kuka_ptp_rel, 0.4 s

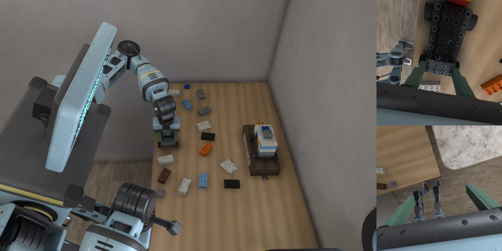R joints 150 52 -91 125 -62 98 -106, 376 -212 295, 0 0 -100, 0 -100 0, 110. L joints 120 77 -105 133 -101 79 -27, 361 330 52, 0 0 -100, 100 10 0, 57. Torso joints 363. Base. Camera 503 -498 1066, -4 67 -74, 100 6 0

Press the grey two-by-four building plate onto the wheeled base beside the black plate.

R: PTP_REL {A1 -0.01, A2 -0.16, A3 -0.01, A4 -0.16, A5 0.00, A6 0.02, A7 0.00}
L: PTP_REL {A1 -0.92, A2 -0.58, A3 -0.35, A4 -0.90, A5 -0.25, A6 -0.68, A7 -0.24}
L: GRIP(46.7)
